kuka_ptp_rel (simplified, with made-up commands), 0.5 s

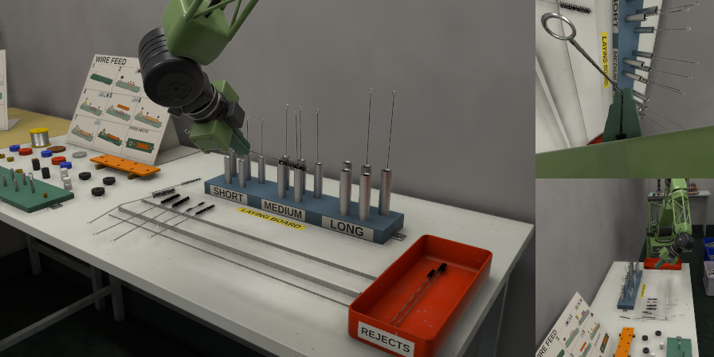R joints -1 41 99 -52 63 26, 856 -149 944, -10 -70 -70, 21 -71 68, 0. Torso joints 562. Base. Camera 401 610 1206, 45 -83 -33, -88 -47 -1

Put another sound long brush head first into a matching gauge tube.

PTP_REL {A1 4.11, A2 -6.91, A3 7.08, A4 -2.41, A5 -2.01, A6 43.73}
GRIP(0.0)
